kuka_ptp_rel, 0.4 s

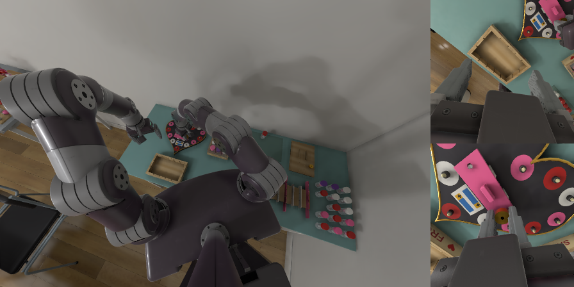R joints -25 64 29 49 0 38 -10, 507 22 55, 0 0 -100, 58 -82 0, 22. L joints 0 23 16 108 0 32 0, 426 190 259, 0 0 -100, 0 -100 0, 94. Torso joints 804. Base. Head -17 63. Camera 3 -18 880, 43 -13 -89, -30 -95 0

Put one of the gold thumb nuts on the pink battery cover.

R: PTP_REL {A1 -0.01, A2 0.29, A3 -0.44, A4 0.10, A5 0.14, A6 0.03, A7 50.00}
R: GRIP(0.0)
